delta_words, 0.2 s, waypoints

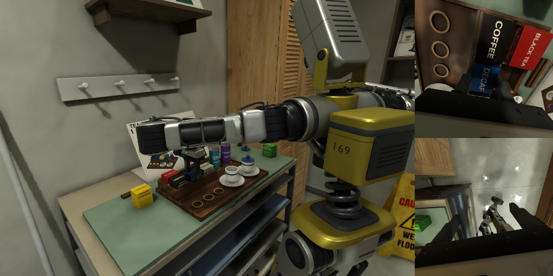R 638 304 962, 0 100 0, 81 0 -58, 110. L -79 415 789, -1 100 0, -71 -1 71, 47. Base. Camera 501, -1 31 95, 100 4 0

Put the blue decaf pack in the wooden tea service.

R right 0 L tipaway 0 open 15 B500500500
